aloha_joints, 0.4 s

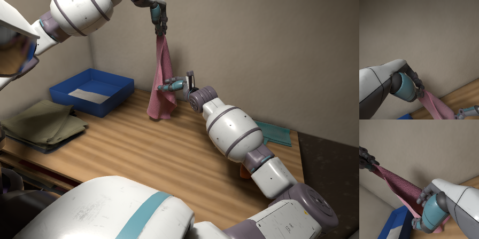R joints 75 35 -60 100 50 -30 98, 807 82 248, 7 95 -30, 99 -9 -6, 45, tips 21 25 153, 30 91 154, 6 91 154. L joints 102 35 -54 91 50 -83 46, 872 143 457, 26 -11 -96, -97 0 -26, 0, tips 23 -50 154, 32 -67 156, 5 -59 154. Torso joints 516. Base. Camera 16 -247 683, 77 24 -58, 35 -93 9
[1.776, 0.618, -0.943, 1.595, 0.865, -1.443, 0.802, 0.00, 0.023, -0.050, 0.154, 0.032, -0.067, 0.156, 0.005, -0.059, 0.154, 1.314, 0.612, -1.056, 1.740, 0.867, -0.522, 1.706, 0.38, 0.021, 0.025, 0.153, 0.030, 0.091, 0.154, 0.006, 0.091, 0.154, 0.516, 0.000, 0.000, 0.000]

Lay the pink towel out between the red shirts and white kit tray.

[1.777, 0.617, -0.943, 1.594, 0.864, -1.444, 0.802, 0.00, 0.026, -0.088, 0.136, 0.028, -0.041, 0.144, 0.007, -0.049, 0.148, 1.319, 0.610, -1.063, 1.758, 0.834, -0.532, 1.746, 0.28, 0.022, 0.031, 0.153, 0.030, 0.082, 0.154, 0.006, 0.084, 0.154, 0.516, 0.000, 0.000, 0.000]
